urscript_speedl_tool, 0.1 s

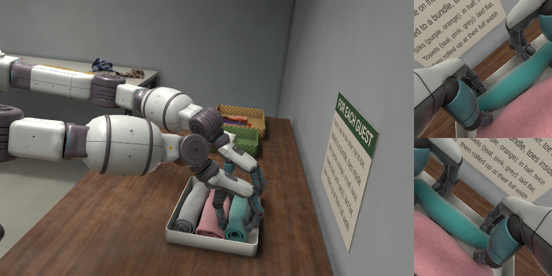R 133 563 924, 14 99 -4, 99 -14 -1, 45, tips 21 26 153, 30 91 154, 6 91 154. L 164 561 1088, 14 99 -3, -93 14 33, 45, tips 21 -25 153, 30 -91 155, 6 -90 155. Base. Camera 1402, 3 33 94, 100 -9 0

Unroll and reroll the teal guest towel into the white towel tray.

speedl(in_tool([-0.002, 0.000, -0.006, 0.00, 0.00, 0.00]), a=5) # right
rq_move(150) # right
set_thumb([0.000, 0.000, 0.000]) # right
set_index([0.000, 0.000, 0.000]) # right
set_middle([0.000, 0.000, 0.000]) # right
speedl(in_tool([0.000, 0.000, -0.005, 0.00, 0.00, 0.00]), a=5) # left
rq_move(151) # left
set_thumb([0.000, 0.000, 0.000]) # left
set_index([0.000, 0.000, 0.000]) # left
set_middle([0.000, 0.000, 0.000]) # left
set_base([0.000, 0.000, 0.00])
